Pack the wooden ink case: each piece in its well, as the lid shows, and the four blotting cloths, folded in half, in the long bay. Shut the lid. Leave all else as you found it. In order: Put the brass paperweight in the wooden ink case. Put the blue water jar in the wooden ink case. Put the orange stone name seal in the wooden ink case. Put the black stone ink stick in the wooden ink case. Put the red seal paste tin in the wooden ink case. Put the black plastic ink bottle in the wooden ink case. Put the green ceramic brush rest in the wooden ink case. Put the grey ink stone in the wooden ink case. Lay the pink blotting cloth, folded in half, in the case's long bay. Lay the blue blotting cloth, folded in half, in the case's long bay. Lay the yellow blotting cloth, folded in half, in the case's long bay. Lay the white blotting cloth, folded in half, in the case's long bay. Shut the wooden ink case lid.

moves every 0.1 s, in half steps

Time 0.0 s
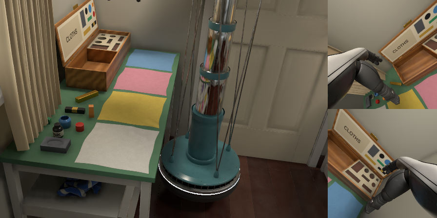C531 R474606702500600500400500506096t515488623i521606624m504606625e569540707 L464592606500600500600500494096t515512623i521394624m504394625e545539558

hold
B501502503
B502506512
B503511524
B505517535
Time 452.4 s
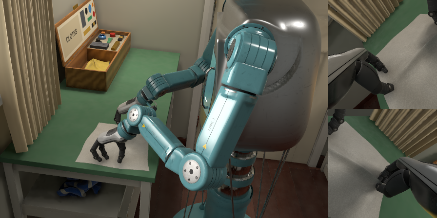C531 R476693519499600500401499516004t516540621i521557624m504561624e553648568 L466693473500600501599501483038t515486624i521444624m505423625e532646408

Ri499496499 Lt500499501i500497502m499500501
Rt500504499i500495499m500497500 Li501498503m499504501
Rt500505499 L498506500t500504501i501499502
Ri500495499m500497500 Li500504500m500505500
Rt500506498i500494498m500497499 Li500506500m500505500
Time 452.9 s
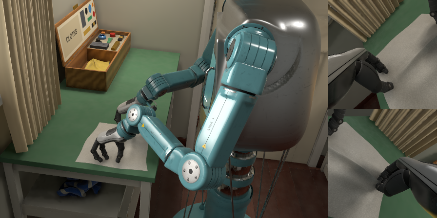C531 R476693519499600500401499516002t516540622i521556624m504559624e553648568 L465693473499600501599501484033t515483625i521444626m504427625e532646408

R500506500m500497499 Lm500505500
Rm500497499 Li500506499m500505500
R502506500 Li500506498m500505500
Lm500505500
L502506498m500505500
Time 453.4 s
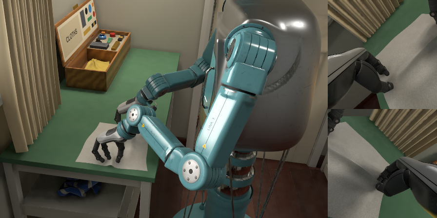C531 R476693519499600500401499516002t516540622i521556624m504558624e553648568 L465693473499600501599501484026t515484624i521452625m504434626e532646408

Li500501500m500506500
Lm500506500
Lm500504500
Lt500489499i500502499m500503498
Lt501483498i499505498m501505498
Lt501480497i499507497m501506497
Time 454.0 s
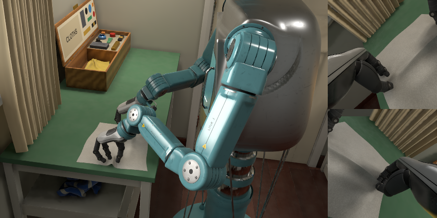C531 R476693519498600500401498516002t516540622i521556624m504558624e553648568 L466693473499600501599501483019t515481624i521455624m504440625e532646408

hold
Lt501487497i499505497m500504499
Lt501489498m500503500
Lt501489498
Li500505498m500502500
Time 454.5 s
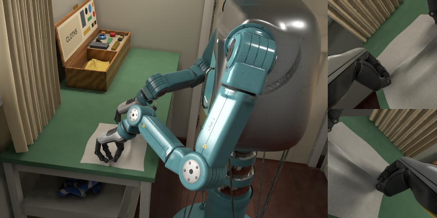C531 R476693519498600500401498516002t516540622i521556624m504558624e553649568 L466693473499600501599501483005t515471623i520456623m505446623e532646408

Lt501490498m500502500
hold
Lt501490497m500502500
L500504498t501489497
hold
hold
Lm500501500
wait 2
R502504500 L500500500
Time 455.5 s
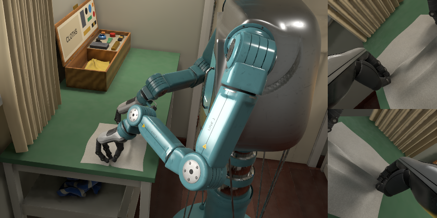C531 R476693519499600500401499516002t516540622i521556624m504558624e553649568 L466693473499600501599501484002t516470623i521456623m505449624e532646408

R502500500 L500496500
R502492500 L500490500t501489497
R500484500 L500484498
R498478500 L500478498
R498476500 L500476500
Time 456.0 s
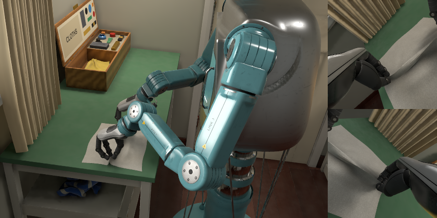C531 R476690519499600500401499516001t515540622i521555624m504558624e552648568 L466690473499600500599501484002t515469623i521455624m505449624e531646408

R500476500 L498478500m500501500
R500482500 L498482500
R500488500 L500488500
R500492500 L500492500
hold
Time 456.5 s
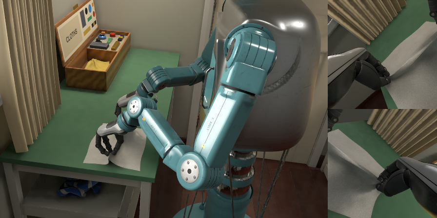C531 R476686519499600500401499516001t515540622i521555624m504558624e552648568 L466685473499600500599501484001t515469623i521455624m505450624e531645408

hold
hold
R500496500 L500498500
R500492500 L500494500
R500488500 L500486500
R500484500 L500482500
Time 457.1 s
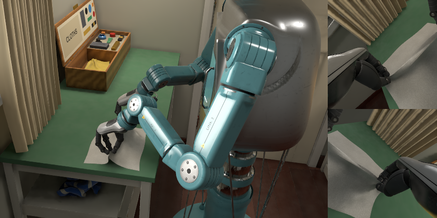C531 R476684519499600500401499516001t515540622i521555624m504558624e551648568 L466684473499600500599501483001t515469623i521455624m505450624e530645408

R500478500 L500480500
R500476500 L500476500
R500476500 L500474500
R500476502 L502474500
R500474502 L502476500
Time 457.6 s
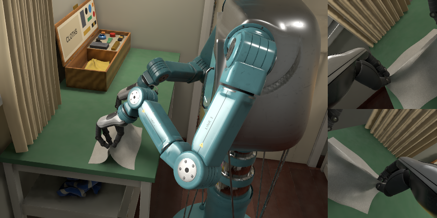C531 R476678519499600500401499516000t515541622i521555624m504557624e550648568 L466678473499600500599501484001t515469623i521455624m505450624e529645408

R502474502 L502476502
R503476505 L504476503
R503476505e491496509 L505476505
R505478507 L507478505500498500500
R505478507500498498500 L509478507
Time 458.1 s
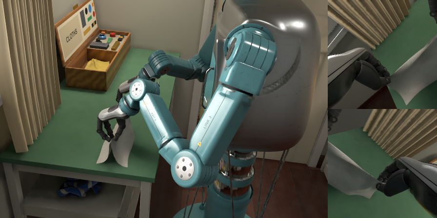C531 R477671521499600500401499516000t515541622i521555624m504557624e548647569 L467671474499600501599501484001t515469623i521455624m505450624e527645409

R505478507 L511478508498498500500
R507476507500498500500 L511480508498498498500
R509478509500498500500 L511480508500496498500
R509478509500496500500 L513478510e491498509
R507478509 L513478510
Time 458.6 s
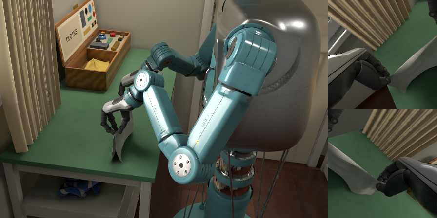C531 R479666523499600500401499514000t515541622i521555624m504557624e547646571 L470666476500600500599500486001t515469623i521455624m505450624e525645412

R507478509500498498500 L511480508498498500500
R507480507m500499500 L509484507
R505484507 L509486507500498500500
R503490505 L505488505
R502494502 L504494503
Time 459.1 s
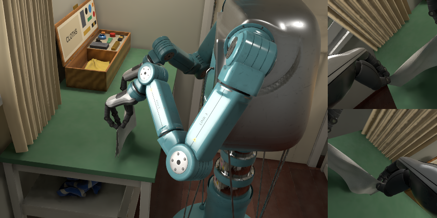C531 R480661524500600500401500513000t515541622i521555624m504556624e547646572 L472661478500600500599500488001t515469623i521455624m505450624e524645415

hold
R500498500500498500500i499495499
L500500500
Rt501506498
Rt501507498i500495498m500498499
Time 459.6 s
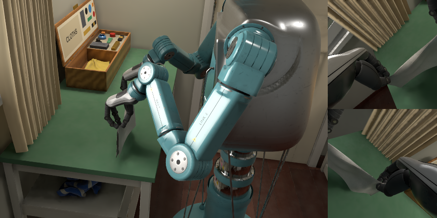C531 R480661525500600500401500512000t515540622i521554624m504556624e546645572 L472661479500600500599500488001t515469623i521455624m505450624e524645415

hold
hold
Ri500494498
hold
hold
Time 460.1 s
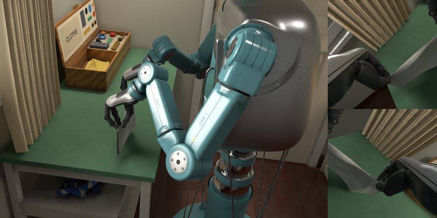C531 R480661525500600500401500512000t515541622i521554624m504556624e546645572 L472661479500600500599500488001t515469623i521455624m505450624e524645415

Ri499494498m500498500
Rt501507498
hold
Rt501508498
Ri499493497m500498499
B500498500
Rt501508497m500497499 B501492500
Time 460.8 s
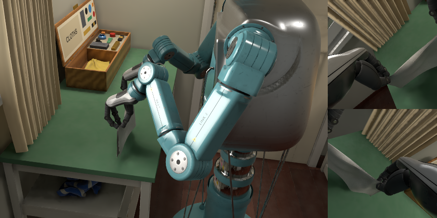C531 R480661525500600500401500512000t515541623i521555625m504555624e546645572 L472661479500600500599500488001t515469623i521455624m505450624e524645416

R500500502 B503484500
B505476500
Rt502508497 B506469500
B507461500
B508455500
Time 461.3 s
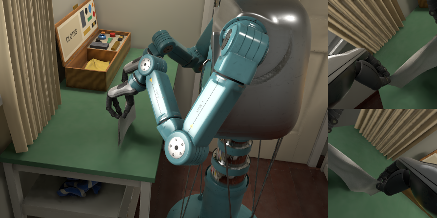C531 R480661542500600500401500512000t515541623i520555625m504555624e546645587 L472661496500600500599500488001t515469623i521455624m505450624e523645430

B509449500
B510444499
B511440499
B512437500
B513434500
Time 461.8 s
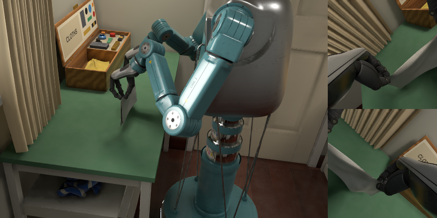C531 R478661576500600500401500512000t515541623i520555625m504555624e544645619 L470661529500600500599500488001t515468623i521455624m505450624e522645463

B513433500
B512432500
B512433500
B512434500
B512437499
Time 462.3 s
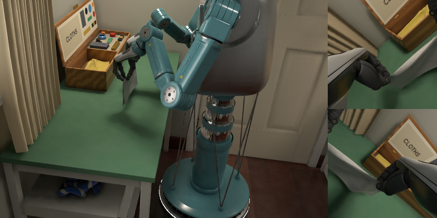C531 R477661614500600500401500512000t515541623i520555625m504555624e543645657 L469661568500600500599500488001t515468623i521455624m505450624e520645501

B511441499
B510445500
B509450500
B508455500
B507462500
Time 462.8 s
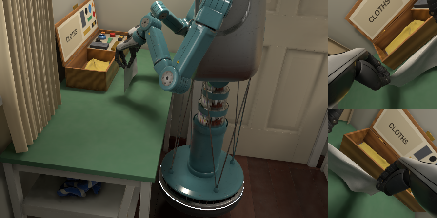C531 R475661643500600500401500512000t515541623i520555625m504555624e542645688 L467661597500600500599500488001t515468623i521455624m505450624e519645531

B506469500
B504477500
B503485500
B501493500
hold
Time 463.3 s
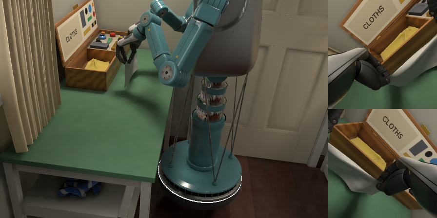C531 R475661652500600500401500512000t515541623i520555625m504555624e541645699 L467661606500600500599500488001t515468623i521455624m505450624e518645543

hold
hold
hold
hold
hold
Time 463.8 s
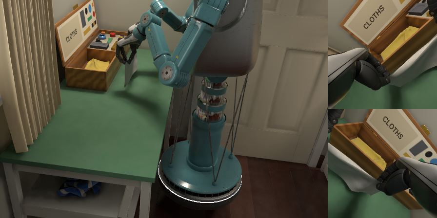C531 R475661652500600500401500512000t515541623i520555625m504555624e541645699 L467661606500600500599500488001t515468623i521455624m505450624e518645542

hold
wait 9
R498498502 L496498501
R494494501 L494494501
R488490502 L488490502
R483488503 L483488503
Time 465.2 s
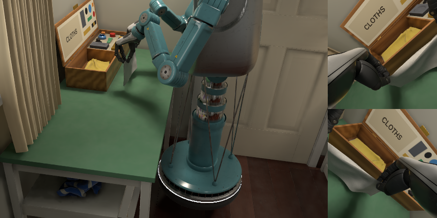C531 R473659652500600500401500512000t515541623i520555625m504555624e540645699 L465660606500600500599500488001t515468623i521455624m505450624e517645543

R479486505 L479484503
R477482505 L477480505
R475480504 L477480505
R475482506 L475482504
R475484506 L475482504
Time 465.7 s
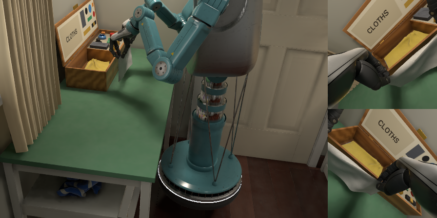C531 R467655653501600500401500512000t515541623i520555625m504555624e534643698 L459655607500600500599500488001t515468623i521455624m505450624e512643546

R475484504 L473484504
R475486504 L473488504
R473490506500500502500 L473490504
R473492506 L473492504
R473494506500500502500 L473494504502500502500
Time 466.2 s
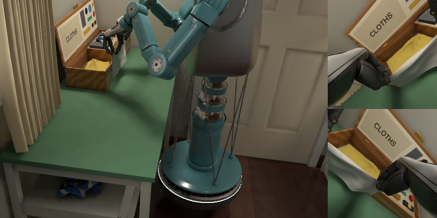C531 R461652654500600500401500512000t515541623i520555625m504555624e529641697 L453652608500600500599500488001t515468623i521455624m505450624e507640549

R471496504501500504500 L471498504
R471500504 L471500504499500504500
R469502503 L471502504499500504500
R469504505500500502500 L471504504
R471506504499500504500 L469506503502500502500
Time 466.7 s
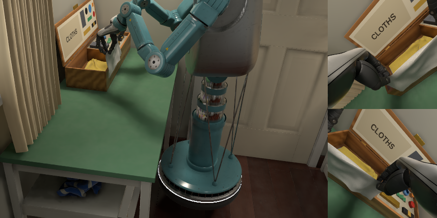C531 R453652655498600500401498512000t515541623i520555625m504555624e526639696 L445652609498600500599502488001t515468623i521455624m505450624e504639551

R473506506 L471506504501500504500
R473508506501500504500 L473508504
R473510504 L473512502499500504500
R475514502 L475514502
R477516503500500502500 L477516503502500502500
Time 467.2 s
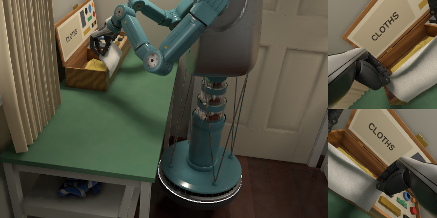C531 R445655656496600501401495512000t515541623i520555625m504555624e524638695 L437655610495600500599505488001t515468623i521455624m505450624e503637552

R479518503499500504500 L479518503502500502500
R481520503 L482522501
R481524503 L484524501500500502500
R483526503500500502500 L483526503
R484526501 L483526503
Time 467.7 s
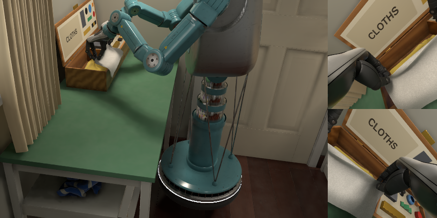C531 R440660657494600501401494512000t515541623i520555625m504555624e524638694 L433661610494600501599506488001t515468623i521455624m505450624e503638552

R486526502 L486526502502500502500
R484526501502500502500 L486526500e499498496
R484528501 L484528501500500502500
R485528504500500502500 L484526501
R485526504 L486526502500500502500
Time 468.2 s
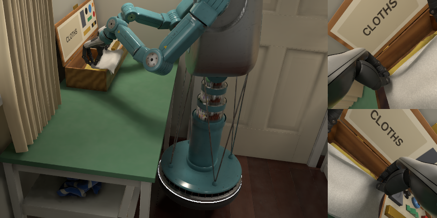C531 R436668658492600501401492512000t515541623i520555625m504554624e524638693 L428669611493600501599507488001t515468623i521455624m505450624e503637553

R484526501500500502500e496498501 L486526502
R484526501 L484528501502500502500
R483526503501500504500 L484528501501500504500
R483524503501500506500 L484526501501500506500
R484526501501500506500 L484526501501500506500
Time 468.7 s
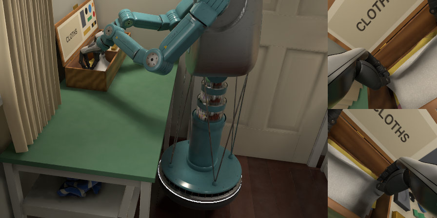C531 R431675658489599502401489512000t515541623i520555625m504554624e523638693 L424676611489599501599511488001t515468623i521455624m505450624e503638554

R484524501501500506500 L483526503501500506500
R481524503501500506500 L483524503501500508500
R479522503501500508500 L481520503501500508500
R477518503501500508500 L478518501501500508500
R477514503501500508500 L475514502501502506500
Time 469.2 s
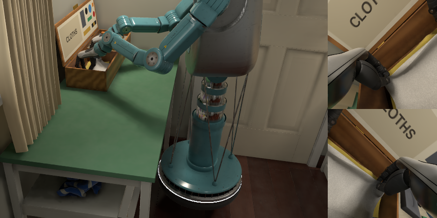C531 R426681659483599502402483512000t515541623i520555625m504554624e522638690 L418681612483599502598517488001t515468623i521455624m505450624e503638557

R477510505501500506500 L477510503501502506500
R481508503499500506500 L481506503501500506500
R488504502499500504500 L486504502
R491502503 L490502500
R496500501500500502500 L494500499500500502500
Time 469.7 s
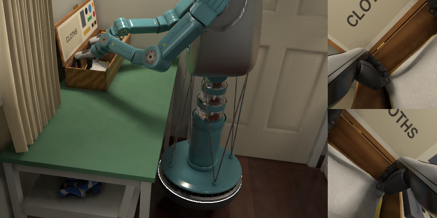C531 R422682659480598502403480512000t515541623i520555625m504554624e521637689 L414683613480598502597520488001t515468623i521455624m505450624e501637559

hold
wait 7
Rt502507498i500493498m500499499 Lt502491498i499505498m500499500
Rt501500500i500499499m500502500 Lt501495500i500496501m500494501
Rt501493501i501505500m500506501 Lt501499501i500487502m500489502
Rt500490501i500508500m500507501 Lt500501501i500484502m500489502
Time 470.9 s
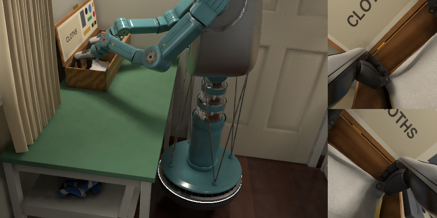C531 R422682659479598502403479512001t515540623i521555624m504557625e521637689 L414683613479598502597521488003t515467624i521452625m505445624e502637559

Rt500490502i500508501m500506501 Li500484501
Rt500495501i500504501 Li500491500
Lt500501500
Lm499498500
L500500500m499497500
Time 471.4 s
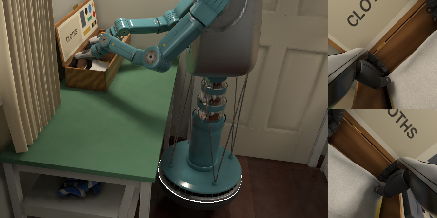C531 R422682659479598502403479512016t515531624i521563626m504563626e521637689 L414683613479598502597521488015t515468624i521437626m504439625e502637559

R502500498 L502500498
R506500499 L504498499
R508500499 L506498499m500498500
R508496499 L510496500
R508492499 L510492500m500501500
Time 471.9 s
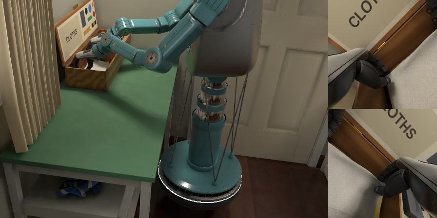C531 R423682659479598502403479512016t515531624i521562626m504563626e522638689 L415682612479598502597521488017t515468624i521437626m504436625e503638558

R506488499 L506488499
R504488501 L504488499
R500484500 L502484500
R500480500 L502480500
R500472498 L500472500
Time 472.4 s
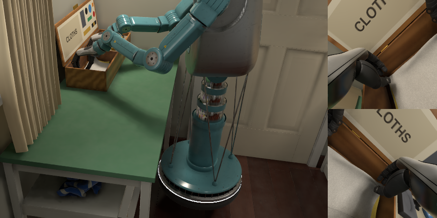C531 R424678659479598502403479512016t515531624i521562626m504563626e522638690 L417678612479598502597521488016t515469624i521437626m504437625e503638557

R502466498 L500466500
R504464501 L504464499500500498500
R506466501501500496500 L508464499501500496500e491492491
R510468500501500494500 L510466498499500494500e489490492
R512468498500500490500 L512468498500500490500e486490496
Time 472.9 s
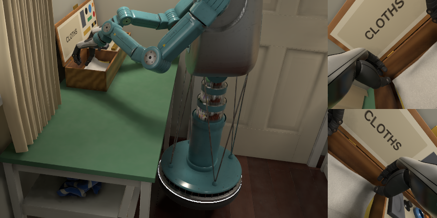C531 R426668659482598502402482512016t515531624i521562626m504563626e521637692 L418668612482598502598518488016t515469624i521437626m504437625e501636555

R514468498498500486500e482484511 L514468498500500488500
R517468497498500486500e477476521 L516468499498500486500
R517472497500500488500e481478519 L516470499498500488500e481482493
R516478499500500490500e486486510 L514474498498500490500e480480489
R510482498499500492500 L511482496499500492500e483484489
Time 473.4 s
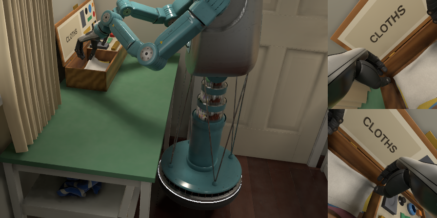C531 R430661658492600502401492512016t515531624i521562626m504563626e517633695 L423661611492600501599508488016t515469624i521437626m504437625e497633553

R506488499499500494500 L508488499501500494500
R504494499499500496500 L504494501501500496500
hold
hold
hold
R500504500 L506498499
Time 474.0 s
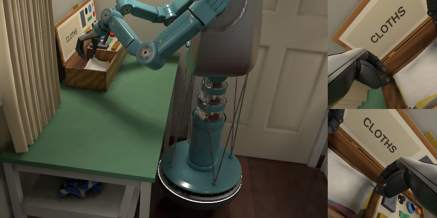C531 R431660658495600501401495512016t515531624i521562626m504563626e516632695 L424660611495600501599505488016t515469624i521437626m504437625e496631553

R500510502500500502500 L513498496
R499518504501500504500 L520500491
R499526506501500506500 L526500488
R499534506501500508500 L532500487
R501538508501500508500 L536498487
